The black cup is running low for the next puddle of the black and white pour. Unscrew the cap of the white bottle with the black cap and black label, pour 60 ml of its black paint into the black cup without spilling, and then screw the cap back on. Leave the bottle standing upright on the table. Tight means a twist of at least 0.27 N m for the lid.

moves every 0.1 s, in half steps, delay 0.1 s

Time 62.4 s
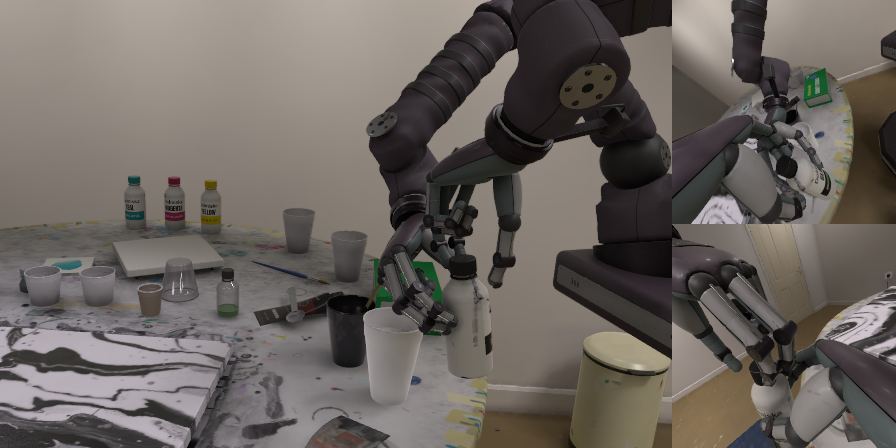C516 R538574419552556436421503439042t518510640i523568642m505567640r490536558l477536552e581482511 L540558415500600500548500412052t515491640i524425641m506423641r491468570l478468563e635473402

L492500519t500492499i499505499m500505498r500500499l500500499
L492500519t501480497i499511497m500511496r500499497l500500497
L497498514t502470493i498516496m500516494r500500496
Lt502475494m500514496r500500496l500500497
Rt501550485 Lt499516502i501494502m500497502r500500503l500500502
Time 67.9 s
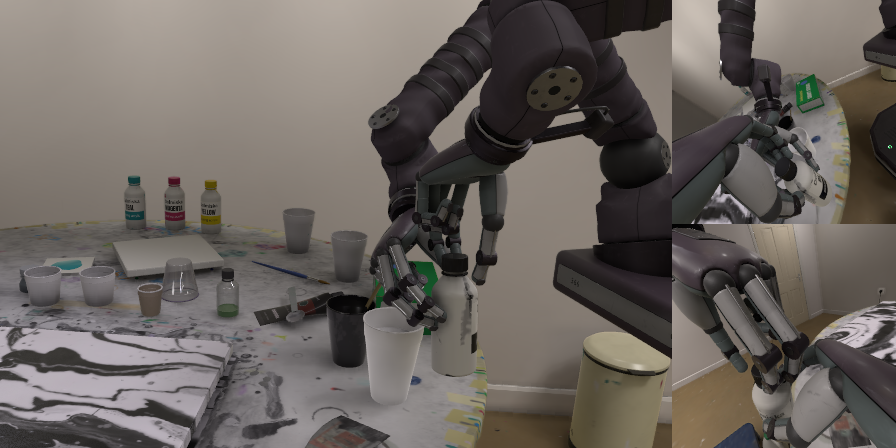C516 R535574421547560435420498440042t515510640i525568642m507567641r490536558l477536552e581482512 L538559419500600500541500409046t515488640i524428641m507424642r491468570l478468563e632474402

R499498506495500494500 L513500483500478500500m499506498
L511502483500486500500m499507498
L509502487498492500500m500508498
R498496506t504550484i495469486m499479492 Lm500509498
L502500498m500509498
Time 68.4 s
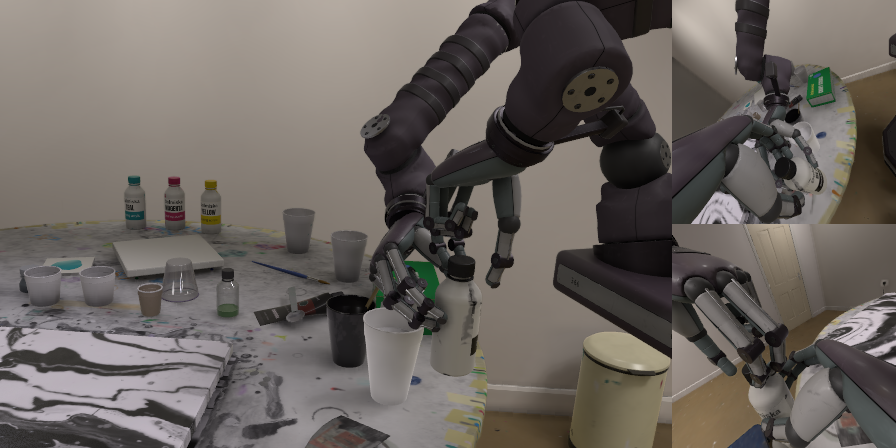C516 R535574421550557434420500440042t517510640i525568642m507567641r490536558l477536552e580483512 L540559416500600501552501414047t515488640i524428641m506424641r491468570l478468563e636472402

L496500506i499500500m500509498
L489500517m500509498
L484498525
L484498525m499507498
L486498523i501500500m499505499
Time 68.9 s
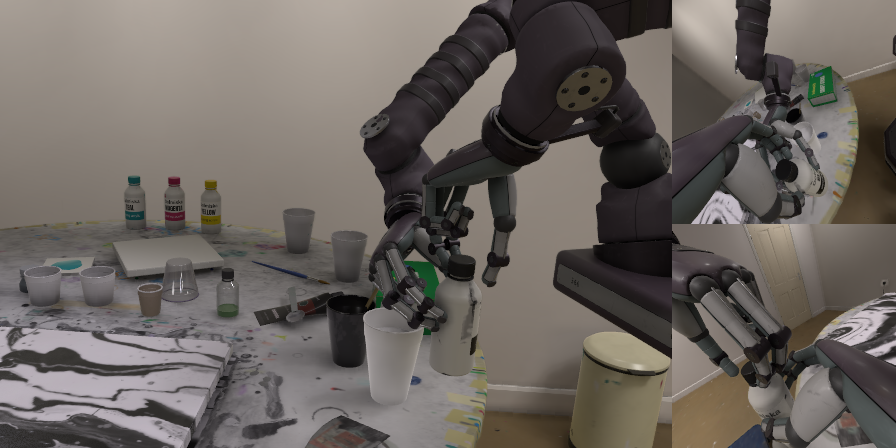C516 R535574421549556434420499440042t517510640i526568642m507567641r490536558l477536552e580483512 L539559418500600500552500415044t515488640i523429641m507430640r491468570l478468563e635473403

L491498515
Lm500501500
Lm500499500
Lm500497501
Lm500496501
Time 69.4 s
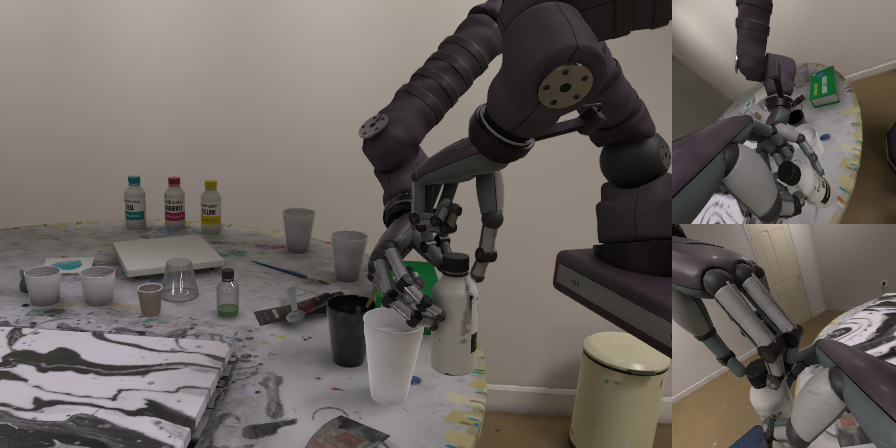C516 R535574422549556434420499440042t515510640i526567641m507567641r490536558l477536552e579483512 L536559421500600500552500415042t515488640i524429641m506434639r491468570l478468563e633473403

Lm500496501
hold
hold
hold
hold
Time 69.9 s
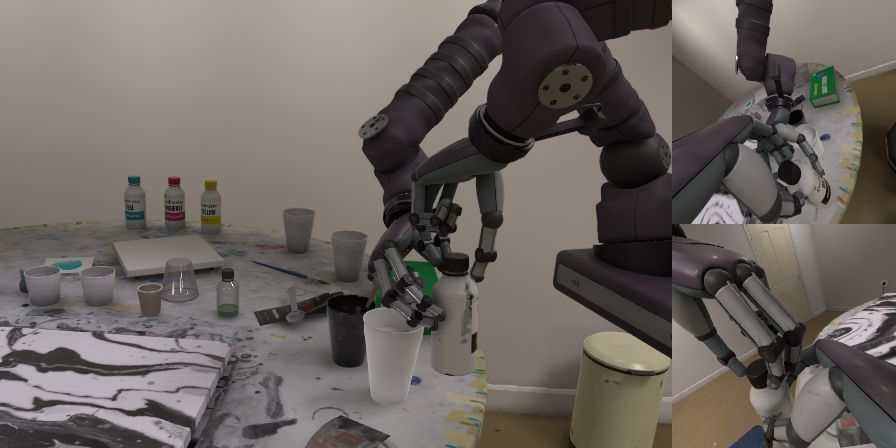C516 R535574422549556434420499440042t515510640i526567641m507567641r490536558l477536552e579483512 L536559421500600500552500415044t515488640i524429641m506429640r491468570l478468563e633473403

hold
R502496502500500502500 L500498502500506500500t500501500i500499500m500498500
R502496504504500504500 L500496504500512500500
R499496506507500507500 L500496504500520500500
R499496506509502507500 L499498506500526500500t500499500i500501500m501500500
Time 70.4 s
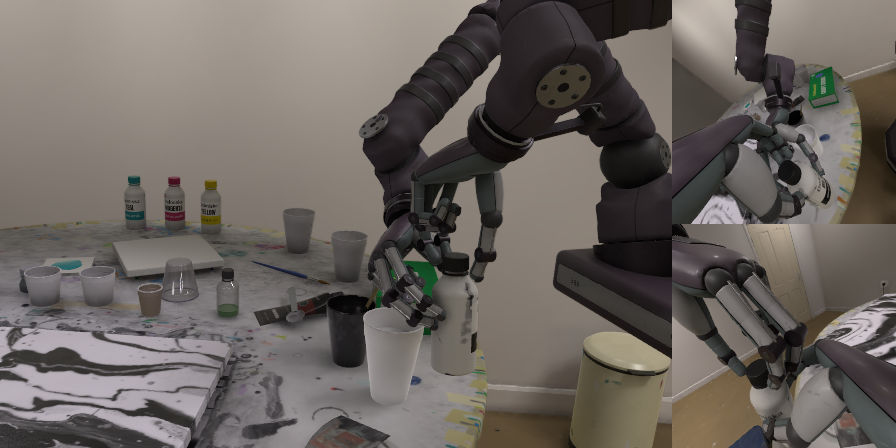C516 R535574422549557434420499440042t515510640i526567641m507567641r490536558l477536552e580482512 L536558421500600500549500413046t515488640i524428641m506427640r491468570l478468563e632474403

R499496506509502507500 L499498506500524500500t500494499i499503499m500503499r500500499l500500499
R500496504508502505500 L500498504500518500500t500498500i500502500m500503500r500500501l499500500
R500496504 L500498504500510500500t500493499i499503499m500503499r500500499l500500499
Lt500501500i500500501m500501500r500500501l500500501
Rm499479493
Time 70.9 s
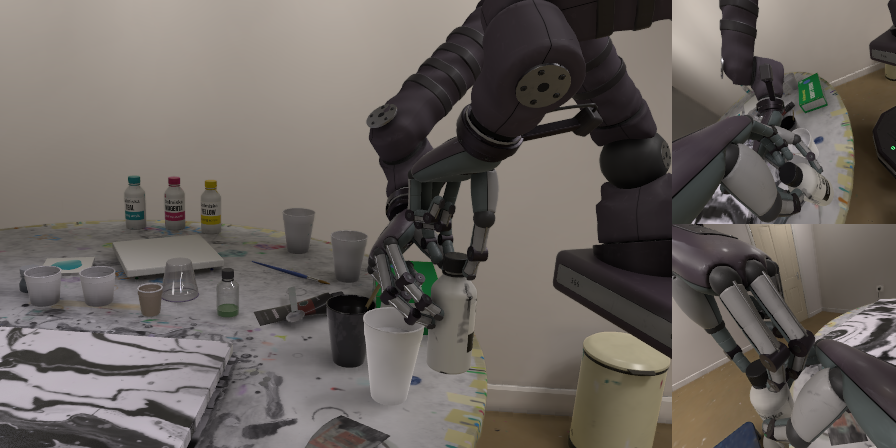C516 R534574423546562437420499440042t515510640i526567641m507567641r490536558l477536552e582480512 L536558421500600500538500407040t515485639i524430640m506430640r491468570l477468562e629476402

L502498502t500497501i500503501m500504501
Li500505500
Li500506499m500504500
Lt500495500i500506500m500505500
Lt500495500i500505500m500505500
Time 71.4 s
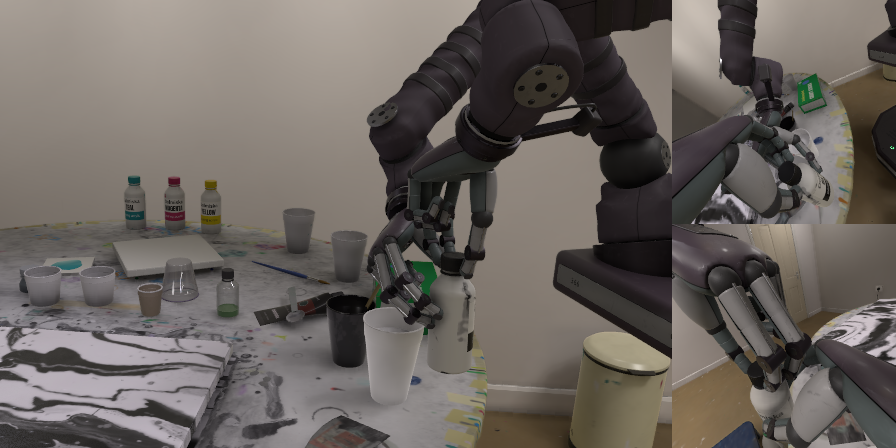C516 R534574423546563437420499441042t515510640i526567641m508567642r490536558l477536552e582480512 L536558421500600500537500407030t515480640i523435640m506435640r491468571l478468563e629476402

Lt500495499i500505500m500505500
Lt500499500i500501500m500501500
Lt501485496i499508497m500507497r500500498l500500498
Lt503469490i498515494m499514493r500500496l500500497
Lt504459483i497521491m499520490
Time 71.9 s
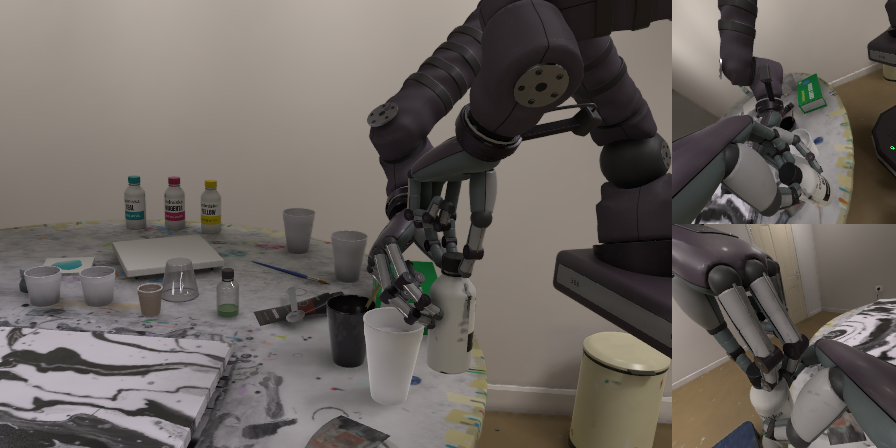C516 R534574423546563437420499441042t515510640i526567641m508567642r490536558l477536552e582480512 L536558422500600500537500407024t515477640i524438641m506438641r491468570l478468563e629476402

Lr500500496l500499497
Lt504461483i496522490m500521490r500499496l500499497
Lt504461484l500499497
Lr500499497l500499497
Li495522491r500499497l500499497
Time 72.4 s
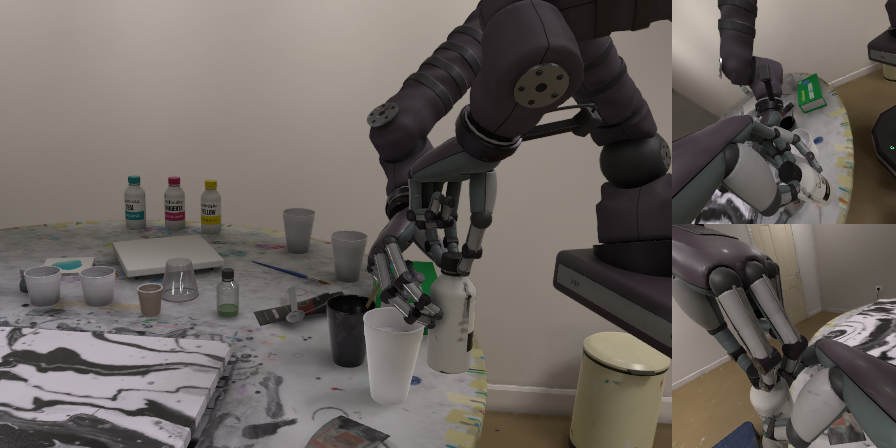C516 R534574423546563437420499441042t515510640i526567641m508567642r490536558l477536552e582480512 L536558421500600500537500407020t516474639i525439640m507439640r491467564l478467558e629476402

hold
Rt507551484 Lr500499497l500499497
hold
Lr500499498
Lr499498498l499499499
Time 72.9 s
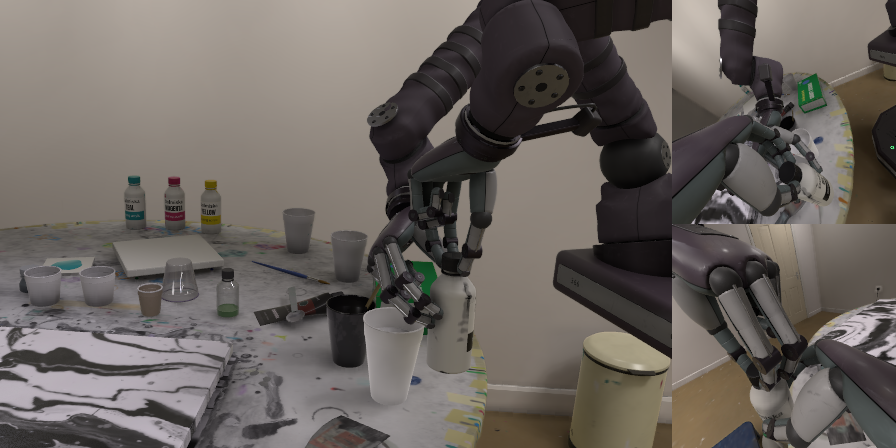C516 R534574423546563437420499441042t515510640i526567641m508567642r490536558l477536552e582480512 L536558421500600500537500407020t515474639i525439640m507439640r491466559l478466553e629476402

hold
L502498502500504500500
L502498502500518500500
L502498502500534500500
L502498502500546500500
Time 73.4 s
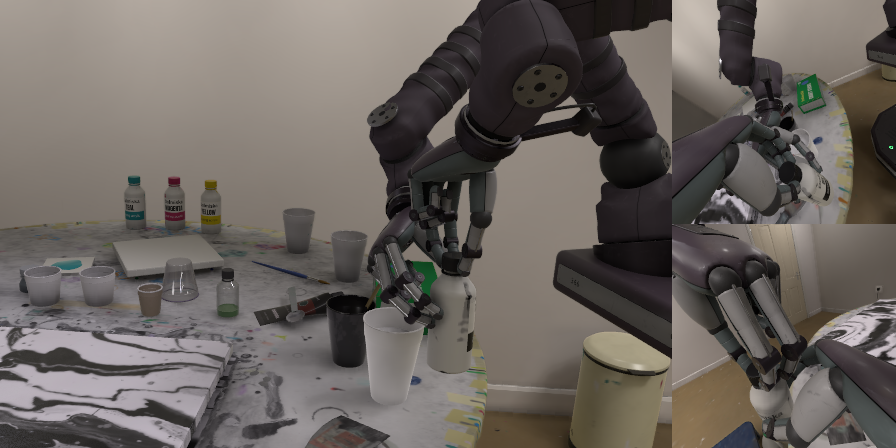C516 R534574423546563437420499441042t515509640i526567641m508567642r490536558l477536552e582480512 L536558421500600500535500406020t516474639i525439640m507439640r490464557l477465552e628476402

L502498502500550500500
L504498502500544500500
L504498502500536500500m499518491
Lt497459483m499517492
L502498502500512500500
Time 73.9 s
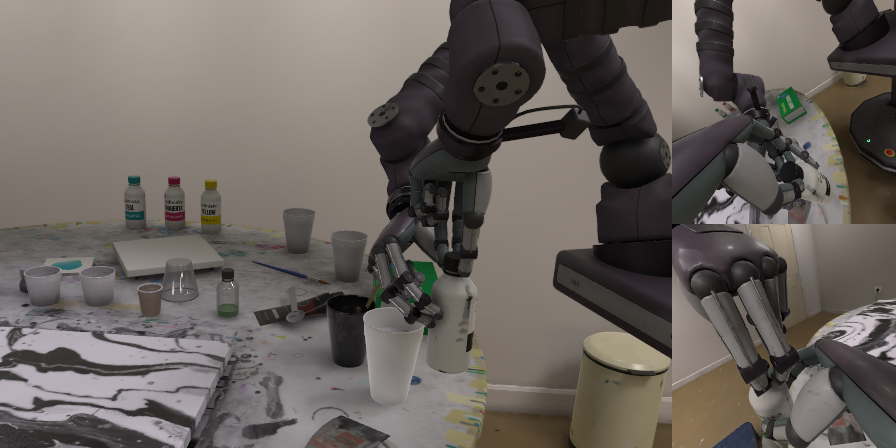C516 R534574423545563437419499441042t516509640i526566641m508566641r490536558l477536552e582480512 L536558421500600500506500400020t522475640i524439641m506442639r490464557l477465552e622481400

L504498502500506500500
Lt495460482m500516492
hold
Lt494460482
hold
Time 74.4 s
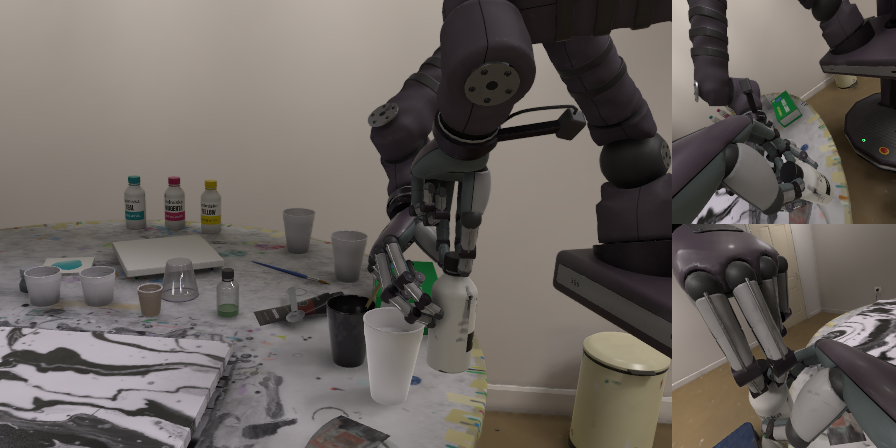C516 R534574423545563437419499441042t516509640i526566641m508566641r490536558l477536552e582480512 L536558421500600500501500400019t522474639i524439641m506442639r490464557l477465552e621482400

Lt493460483
L502498502500502500500
L502498502500512500500t492460483m500516492
L502498502500522500500
L504498502500530500500
